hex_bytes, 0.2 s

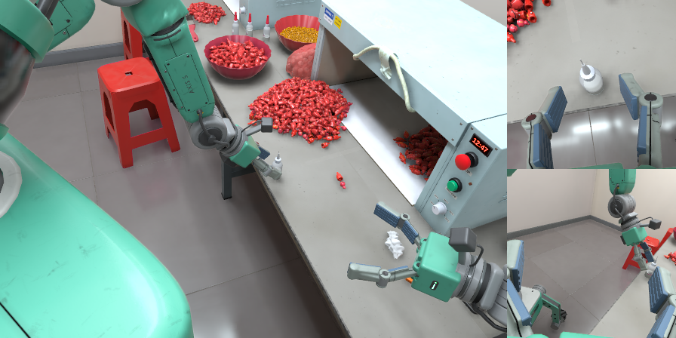R 186 481 341, -87 7 49, 49 8 87, 116. L 68 648 658, 65 72 25, 36 0 -93, 59. Camera 699, 3 71 70, 100 -5 0

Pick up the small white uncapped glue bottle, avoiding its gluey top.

8008008008008008000008218008BF8007EB8007EF
